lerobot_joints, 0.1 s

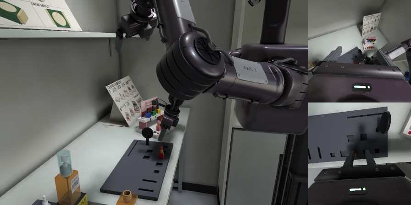R joints 99 33 -113 120 -69 -22 -5, 443 -103 114, 34 0 -94, 0 -100 0, 35. L joints 104 45 -50 102 -83 14 -55, 510 69 544, 43 -65 -62, -63 -71 31, 110. Torso joints 766. Base. Camera 265 804 559, 22 -93 -29, -97 -23 0
{"right_j1.pos": 99.4, "right_j2.pos": 33.0, "right_j3.pos": -112.9, "right_j4.pos": 119.8, "right_j5.pos": -69.0, "right_j6.pos": -21.7, "right_j7.pos": -5.5, "right_grip.pos": 32, "left_j1.pos": 103.7, "left_j2.pos": 44.7, "left_j3.pos": -50.5, "left_j4.pos": 101.5, "left_j5.pos": -83.4, "left_j6.pos": 14.2, "left_j7.pos": -55.0, "left_grip.pos": 100, "t1.pos": 766.0, "forward.pos": 0.0, "left.pos": 0.0, "turn_left.pos": 0.0}

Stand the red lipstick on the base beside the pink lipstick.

{"right_j1.pos": 97.7, "right_j2.pos": 27.9, "right_j3.pos": -112.3, "right_j4.pos": 118.0, "right_j5.pos": -69.9, "right_j6.pos": -22.7, "right_j7.pos": -2.1, "right_grip.pos": 32, "left_j1.pos": 103.7, "left_j2.pos": 44.7, "left_j3.pos": -50.4, "left_j4.pos": 101.6, "left_j5.pos": -83.3, "left_j6.pos": 14.2, "left_j7.pos": -55.0, "left_grip.pos": 100, "t1.pos": 766.0, "forward.pos": -0.1, "left.pos": 0.1, "turn_left.pos": 0.0}
